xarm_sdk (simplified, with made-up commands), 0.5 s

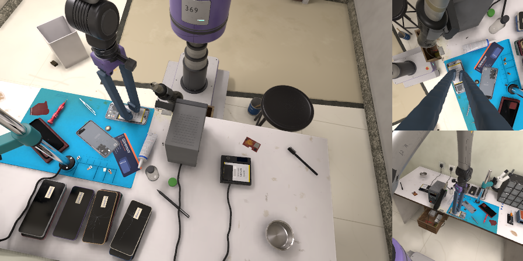R 614 -165 37, 0 0 -100, 90 -43 0, 13. Camera 1032 126 815, -44 -3 -90, -17 98 5
arm.set_servo_cartesian([614.5, -164.7, 37.5, -179.9, 0.2, 64.4])
arm.set_gripper_position(60)

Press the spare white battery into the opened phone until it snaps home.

arm.set_servo_cartesian([614.0, -163.9, 25.4, -180.3, -0.1, 64.4])
